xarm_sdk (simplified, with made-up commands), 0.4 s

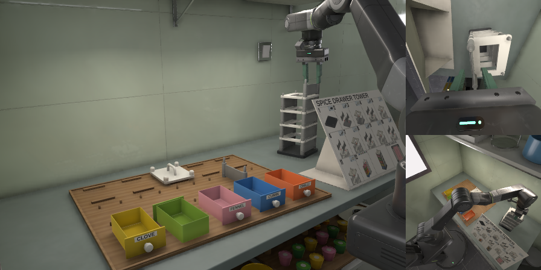R 644 -410 307, 3 -14 -99, 98 18 0, 40. Base. Camera -141 702 410, 79 -57 -24, -59 -80 -3
arm.set_servo_cartesian([644.3, -410.0, 307.2, 179.9, 8.1, 100.5])
arm.set_gripper_position(311)
base.move(0.0, 0.0, 0.0)

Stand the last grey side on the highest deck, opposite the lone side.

arm.set_servo_cartesian([638.3, -377.6, 334.5, 179.9, 8.0, 101.5])
base.move(0.0, 0.1, 0.0)
